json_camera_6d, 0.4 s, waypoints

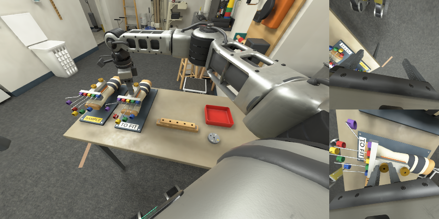R -161 -93 524, 0 68 73, -26 -71 66, 24. L -345 82 174, 0 68 73, -86 37 -35, 110. Base. Head -31 47. Camera 1279, 0 -68 -73
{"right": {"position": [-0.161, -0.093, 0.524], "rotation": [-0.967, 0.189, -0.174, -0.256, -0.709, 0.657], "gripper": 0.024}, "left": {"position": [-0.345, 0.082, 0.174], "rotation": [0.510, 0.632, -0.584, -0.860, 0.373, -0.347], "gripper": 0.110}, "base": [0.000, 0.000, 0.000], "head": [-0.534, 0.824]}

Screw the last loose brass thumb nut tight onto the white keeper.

{"right": {"position": [-0.161, -0.092, 0.525], "rotation": [-0.773, -0.465, 0.431, 0.634, -0.567, 0.525], "gripper": 0.012}, "left": {"position": [-0.345, 0.082, 0.174], "rotation": [0.510, 0.631, -0.584, -0.860, 0.374, -0.347], "gripper": 0.110}, "base": [0.000, 0.000, 0.000], "head": [-0.534, 0.824]}
